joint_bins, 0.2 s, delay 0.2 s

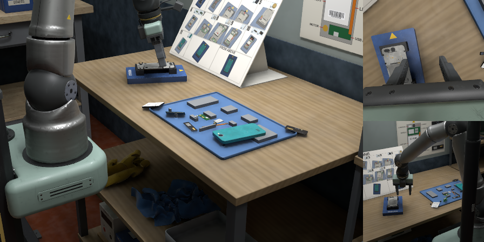R joints -36 11 -6 118 -14 44 70, 443 186 83, 22 -10 -97, -50 -87 -2, 61. Torso joints 381. Camera -277 -1045 531, 49 77 -42, 84 -54 0

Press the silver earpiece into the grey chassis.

145 118 118 140 141 128 112 51 128
